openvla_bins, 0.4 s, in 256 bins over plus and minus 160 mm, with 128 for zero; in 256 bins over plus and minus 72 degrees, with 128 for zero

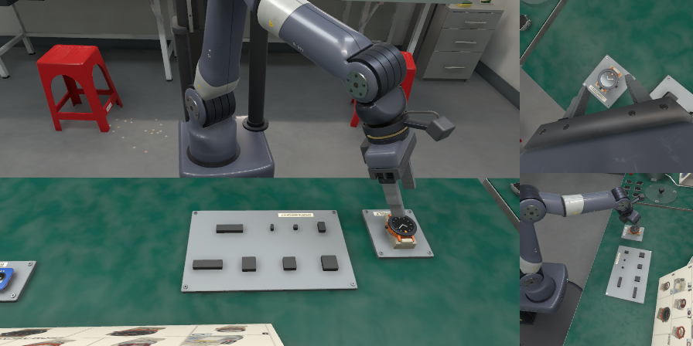R 249 40 573, 38 82 42, -52 57 -64, 68. Camera 513, 4 -73 -68

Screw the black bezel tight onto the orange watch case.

120 121 128 124 133 123 158
